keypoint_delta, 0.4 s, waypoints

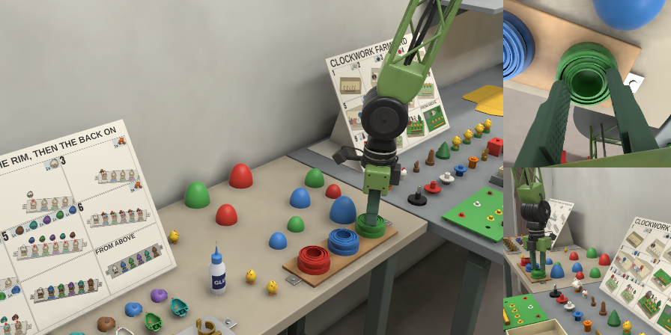R 259 661 1032, 0 100 0, 22 0 97, 37. Base. Camera 699, 1 47 88, 100 -1 0

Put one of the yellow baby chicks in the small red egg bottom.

R391485400480500510522499491 B500500500
